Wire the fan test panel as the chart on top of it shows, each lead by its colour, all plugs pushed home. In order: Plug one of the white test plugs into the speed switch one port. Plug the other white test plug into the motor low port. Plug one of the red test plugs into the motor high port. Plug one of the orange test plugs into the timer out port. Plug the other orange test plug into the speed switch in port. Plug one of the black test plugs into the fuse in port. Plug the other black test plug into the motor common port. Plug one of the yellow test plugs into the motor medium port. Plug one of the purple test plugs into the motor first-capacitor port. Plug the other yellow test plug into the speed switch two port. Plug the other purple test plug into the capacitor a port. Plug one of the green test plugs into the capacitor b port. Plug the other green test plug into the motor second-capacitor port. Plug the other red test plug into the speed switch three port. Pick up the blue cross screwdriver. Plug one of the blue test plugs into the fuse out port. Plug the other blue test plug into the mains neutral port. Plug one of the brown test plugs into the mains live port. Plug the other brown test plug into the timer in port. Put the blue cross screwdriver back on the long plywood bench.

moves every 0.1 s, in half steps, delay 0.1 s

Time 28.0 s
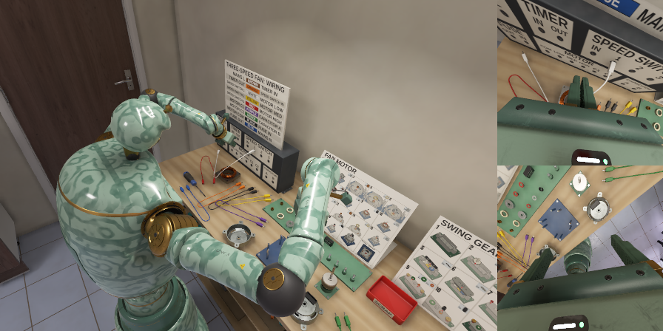C537 R547658382499600500517500401110e519621318 L485687545540577550578500437004e395627534

L428510590500470500500
L428512590500470500500
L429516588499472502500
L438536579499472502500
L449560564502472501500
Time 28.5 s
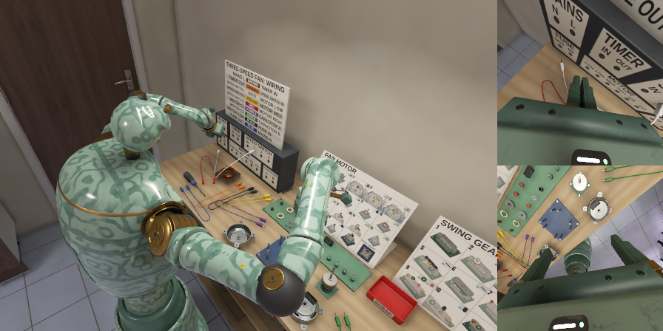C537 R547658382499600500517500401110e519621318 L465691569525577559592500461004e381630535

L471586542502472501500e530528503
L495598524500472500500e553530501
L515584529501476498500e572538499
L525564541501480498519
L520540536
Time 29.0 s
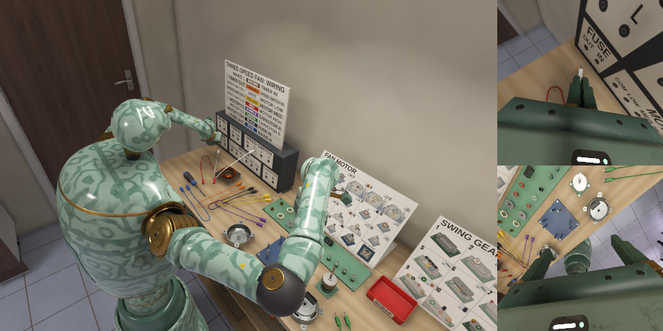C537 R547658382499600500517500401110e519621318 L459712582509577563599500486004e390638536

L510522525500498500500
L505510513
L504504506
L502502501
hold
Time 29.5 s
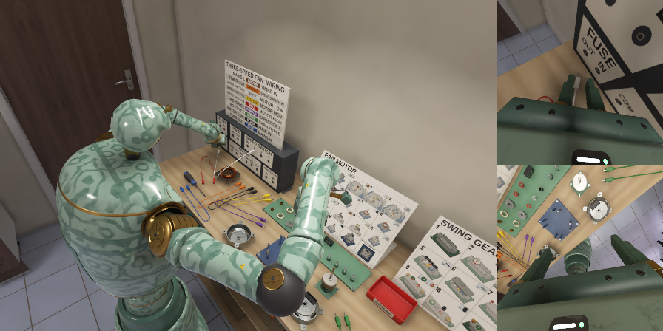C537 R547658382499600500517500401110e519621318 L462719589506577564600500491023e398643535

hold
L500498500
hold
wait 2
L497534501500496500500
L496564503500492500500
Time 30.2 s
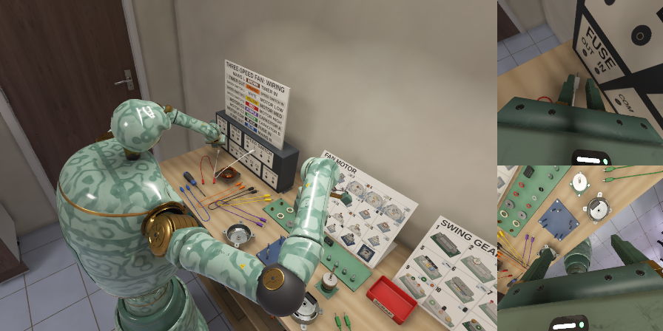C537 R547658382499600500517500401110e519621318 L462719589506577564600500490023e398643535

L496560505
L499538502
L498518499
hold
L500502500
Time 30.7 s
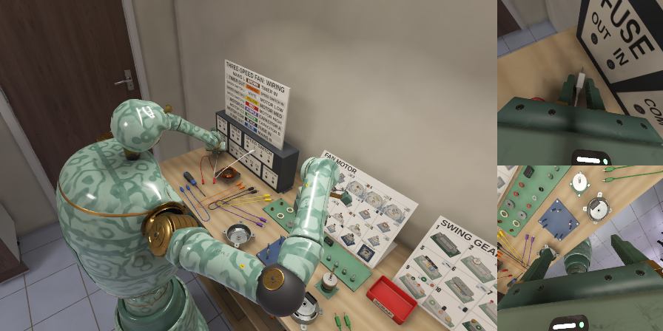C537 R547658382499600500517500401110e519621318 L462731590504577564600500494023e402651533

hold
hold
L500502500500500500477
hold
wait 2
L497500496
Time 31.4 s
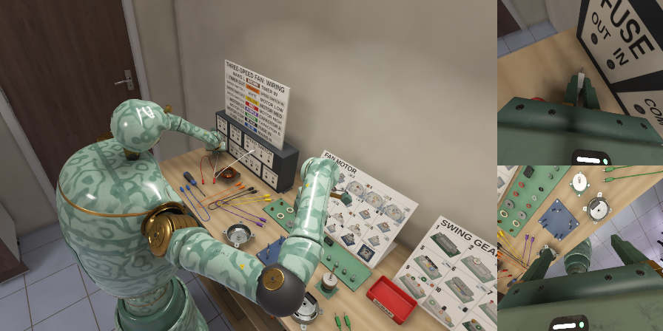C537 R547658382499600500517500401110e519621318 L462731590504576564600500494011e402651533

L484486488e477482507
L471468477500504500500e456466512
L468452478500516500500
L474448481500528500500
L485450480500534500500
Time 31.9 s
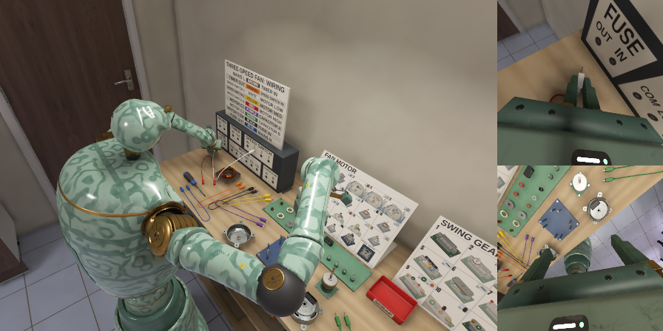C537 R547658382499600500517500401110e519621318 L457725586507576564599500488011e393645535

L499452475500536500500
L511464463500536500500
L520476454500534500500
L525486452500534500500e485492499
L528492451500534500500e489492499
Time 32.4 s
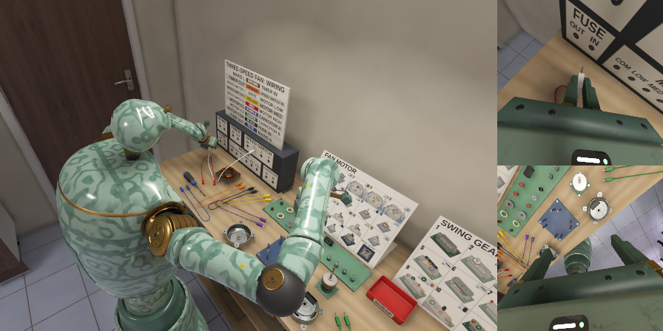C537 R547658382499600500517500401110e519621318 L459714576529577557589500454011e379640536

L531498450500536500500e494496499
L531500453500536500500e496498500
L535504455498534499500e500500500
L539506461498532499500e515500501
L546512482500524500500
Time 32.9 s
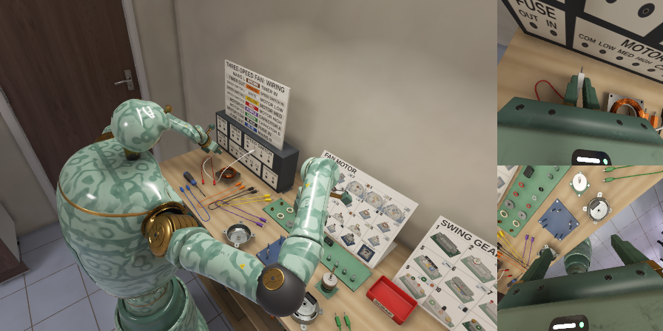C537 R547658382499600500517500401110e519621318 L467715564545577546571500430011e378639536

L549520504501512498500
L540514513501506498500
L526502515
L514496511
L506498505
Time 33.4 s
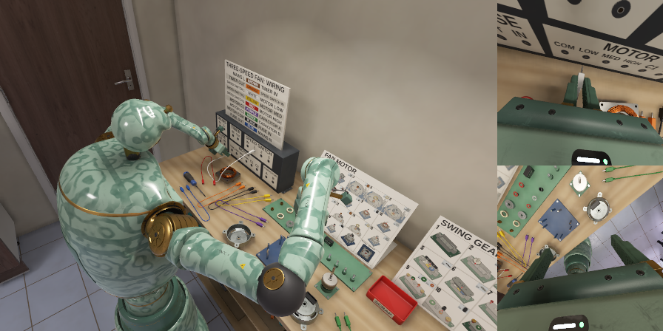C537 R547658382499600500517500401110e519621318 L478718564550576540562500421011e387640536

L503500504
hold
hold
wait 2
L513512504499500502500
L527522509496500503500
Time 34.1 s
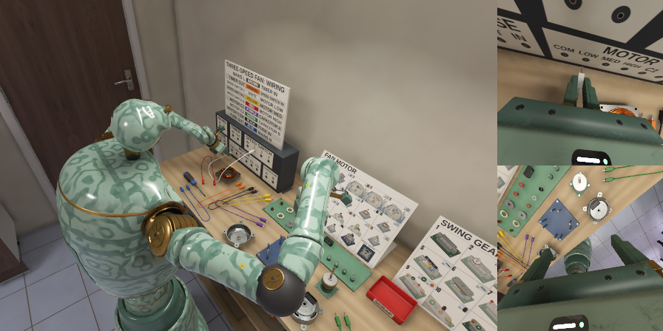C537 R547658382499600500517500401110e519621318 L479718565551576540562500422011e388640536

L525518512
L518504513
L514498511e519508498
L514496511e514510498
L511500510e507510499
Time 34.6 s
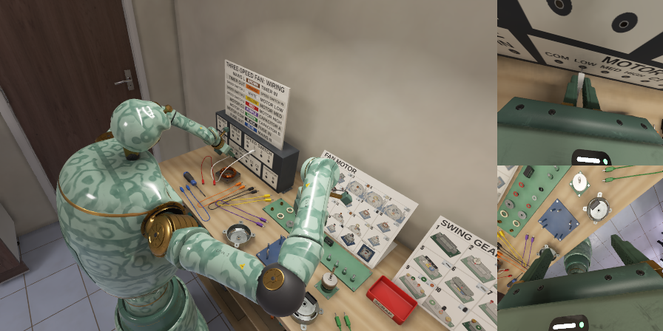C537 R546658382499600500517500401110e519621318 L484721568549578539562500422011e396642535

hold
L503500504
hold
L505500504
L511502510
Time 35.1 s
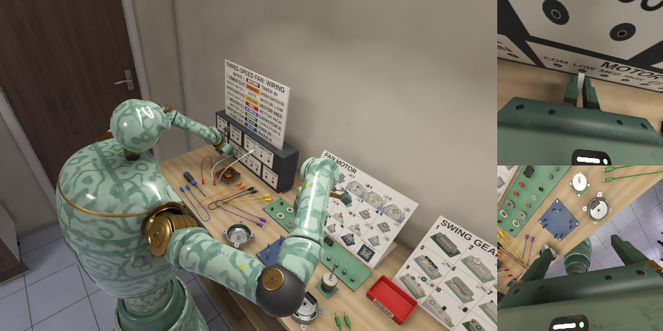C537 R546658382499600500517500401110e519621318 L485721569549578539562500422011e396643535

L516504512
L517504515
L514506511
L514506513
L512506512
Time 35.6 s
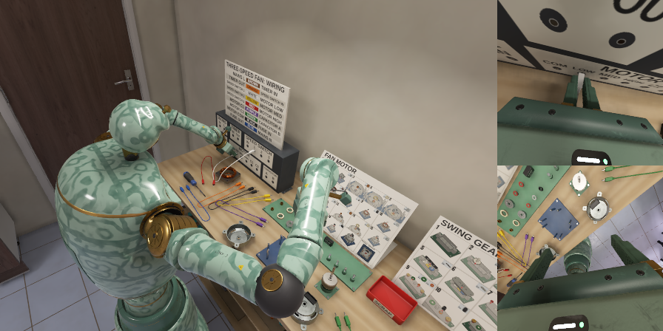C537 R546658382500600500517501402110e519621318 L487721570549578538562500422011e398644534

L507504508
L501500503
L502500501
hold
hold
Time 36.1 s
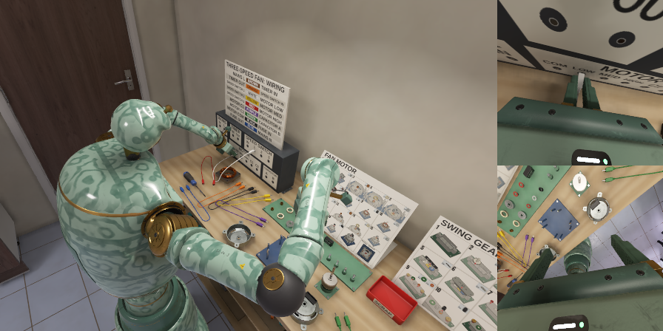C537 R547658382499600500517500401110e519621318 L487721570549578539562500422011e397643535

L504500502500500500500
hold
hold
L502500501501500498511
L496496498
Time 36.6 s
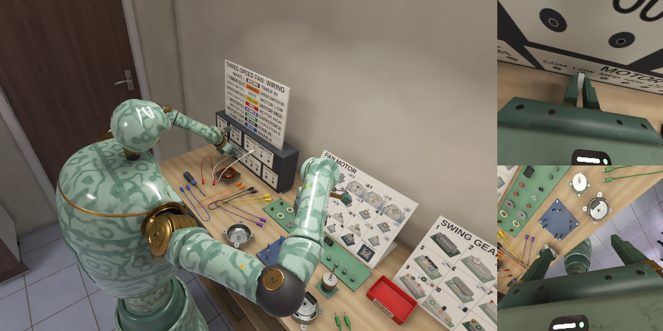C537 R547658382499600500517500401110e519621318 L487721570549578539562500422016e398643534

L484478488
L475454479500502500485
L467440475498516504500
L467436475497534507500
L471436477496548509500
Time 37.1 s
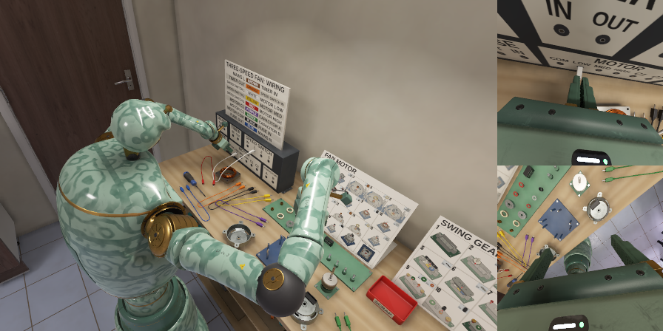C537 R547658382499600500517500401110e519621318 L481711565551579534555500417004e390639536

L473438478495558511500
L475442474497562512500
L474450466497564510500
L473464454499564511500e483492498
L473478445500564513500
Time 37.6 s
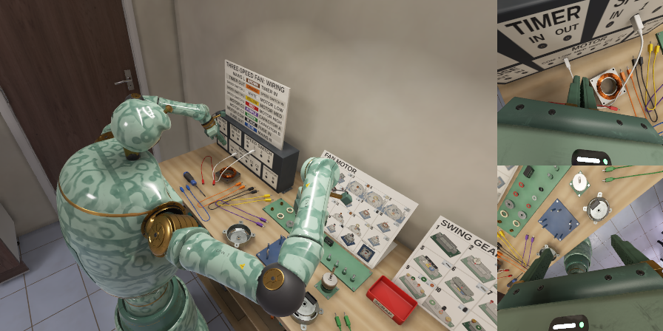C537 R547658382499600500517500401110e519621318 L474696558553585503504501400004e378634536

L476494440500564513500
L477506438501564512500
L478512439504564511500
L479516437506564512500
L480518435508562511500
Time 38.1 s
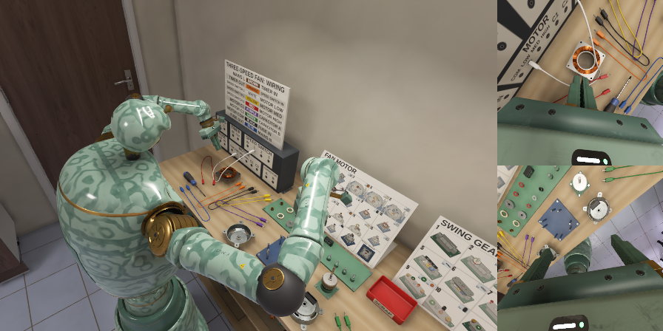C537 R547658382499600500517500401110e519621318 L468696542536590478447501415004e378634536

L480522439509562509500e524498501
L482528445509562509500
L484536450510562507500
L489548463511562505500
L494558480511560505500
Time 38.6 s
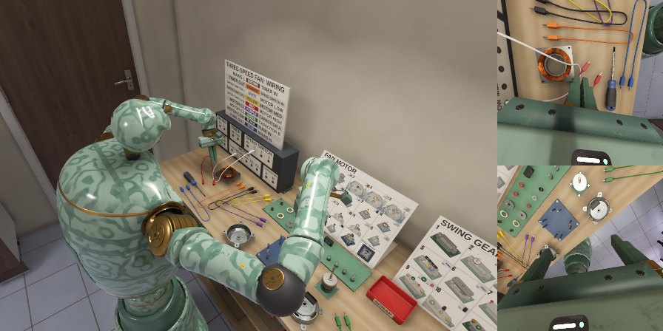C537 R547658382499600500517500401110e519621318 L463705527513595472408501460004e385635536

L497558483510552503500
L500550478508542502518
L500538478504524500500
L500528482503508499500
L501516489
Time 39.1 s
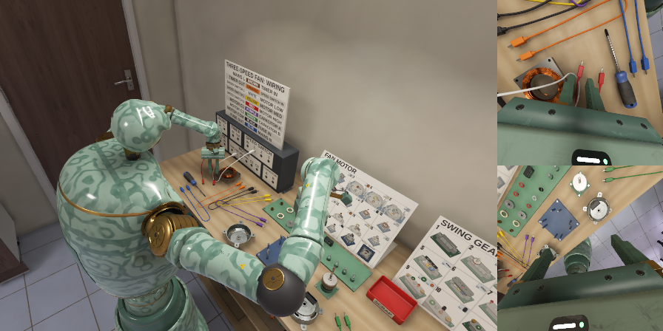C537 R547658382499600500517500401110e519621318 L463718521501597475400500497022e393642535

L500508496e507496499
L499502497
hold
hold
hold
L498532490500496500500
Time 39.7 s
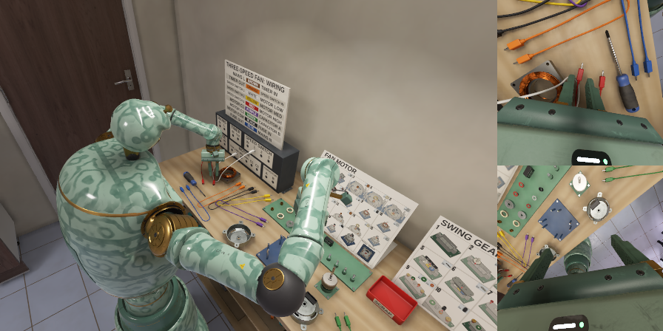C537 R547658382499600500517500401110e519621318 L463720520501597476400500497022e394642535

L498564481500492500500
L501560485
L501536494
L499518497
L498508499500500500500
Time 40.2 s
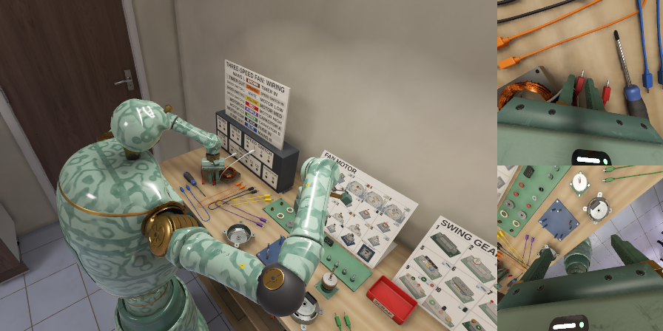C537 R547658382499600500517500401110e519621318 L463731517502597476400500493022e396648534

hold
hold
L500500500500500500478
hold
hold
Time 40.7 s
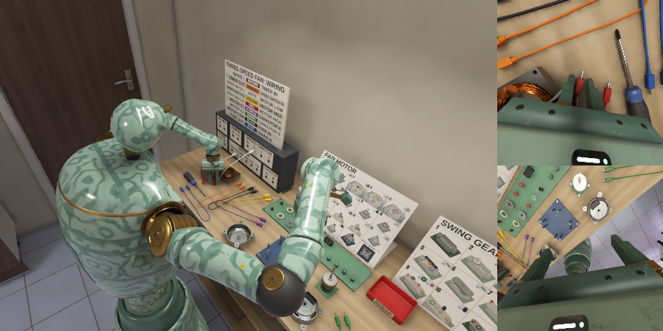C537 R547658382499600500517500401110e519621318 L463732517502597475400500493013e396649534

hold
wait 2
L498492486500496500500
L496484471500492500500
L496486471500482500500
L497492479500472500500
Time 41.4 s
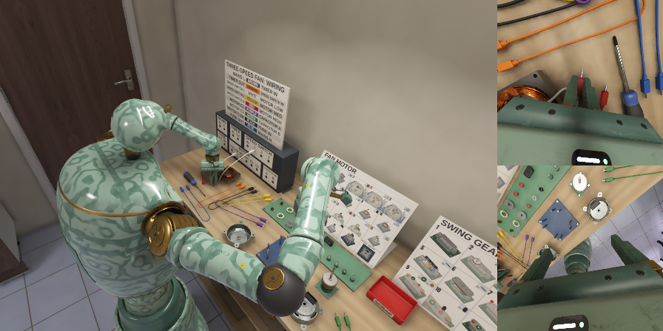C537 R547658382499600500517500401110e519621318 L463731515502597476400500491011e396647535

L499494484498466499500
L499496484498468499500
L497502479499476502500
L497506474499482502500
L500506482
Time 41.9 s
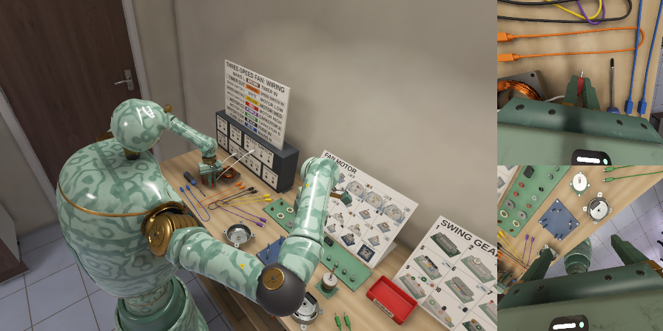C537 R547658382499600500517500401110e519621318 L462730509509597477407500464011e393646535

L501506494
L498506499e504496500
L497506501501500498511
hold
hold
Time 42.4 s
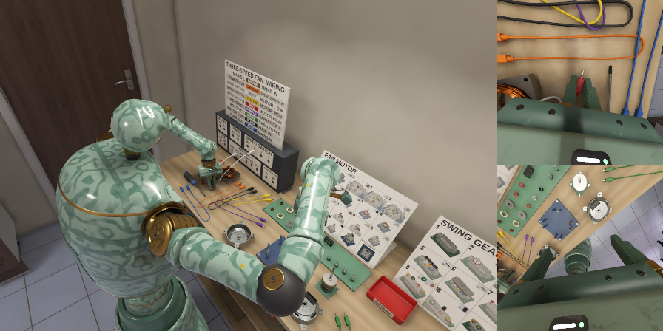C537 R547658382499600500517500401110e519621318 L462732507510597477408500460022e394646535

L500500500
L500498500
L500486500493500497500
L499472502483500494500
L496464505476500491500
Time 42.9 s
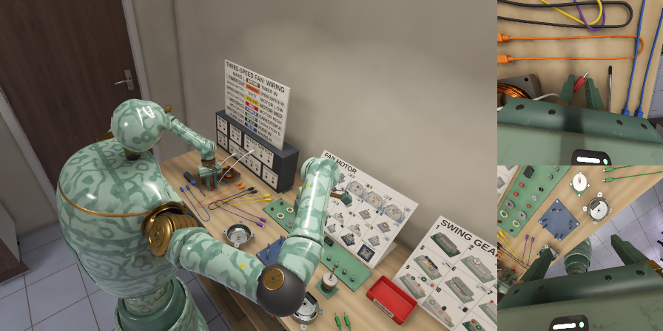C537 R547658382499600500517500401110e519621318 L462731507511596475408501460022e393646535

L494464508470500488500
L493464514467500486500
L494464517468500484500
L493466519471500486500
L492470516475500488500
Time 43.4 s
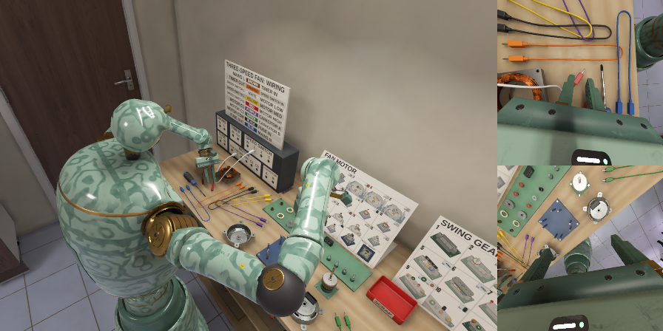C537 R547658382499600500517500401110e519621318 L461721510522584451408500460022e382648536

L499488502486500493500
L504506487
L507510486
L504506491
L500502496
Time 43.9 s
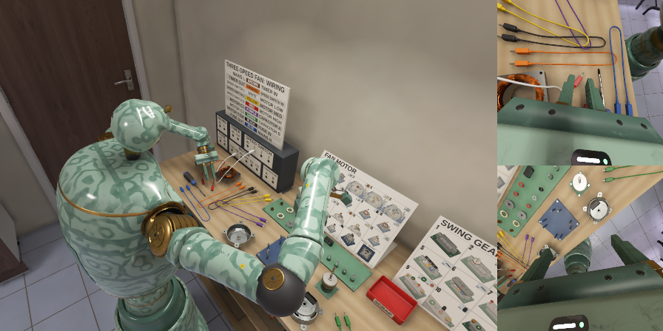C537 R547658382499600500517500401110e519621318 L461719510526577441408500460022e380651535

hold
hold
hold
L500506500500508500500
L501512498500518500500
